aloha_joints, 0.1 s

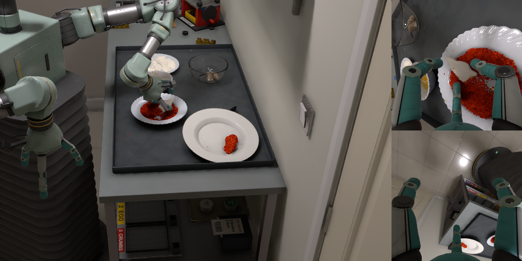R joints 113 61 -93 113 -118 127 68, 416 -322 229, 0 0 -100, -50 86 0, 142, tips 0 -82 147, 71 41 147, -71 41 147. L joints 107 43 -136 138 -155 122 12, 367 363 54, 15 63 -76, 77 -56 -31, 61, tips 0 39 146, 34 -19 147, -33 -19 147. Torso joints 380. Base. Camera 1189 -1067 1108, -35 73 -59, 89 46 3
[1.876, 0.742, -2.366, 2.401, -2.706, 2.127, 0.215, 0.43, 0.000, 0.039, 0.146, 0.034, -0.019, 0.147, -0.033, -0.019, 0.147, 1.977, 1.064, -1.621, 1.971, -2.051, 2.211, 1.192, 1.00, 0.000, -0.082, 0.147, 0.071, 0.041, 0.147, -0.071, 0.041, 0.147, 0.380, 0.000, 0.000, 0.000]

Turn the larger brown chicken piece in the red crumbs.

[1.839, 0.713, -2.408, 2.399, -2.758, 2.117, 0.217, 0.42, 0.000, 0.037, 0.146, 0.032, -0.018, 0.147, -0.031, -0.018, 0.147, 1.977, 1.064, -1.621, 1.971, -2.051, 2.211, 1.192, 1.00, 0.000, -0.083, 0.147, 0.071, 0.041, 0.147, -0.071, 0.041, 0.147, 0.380, 0.000, 0.000, 0.000]
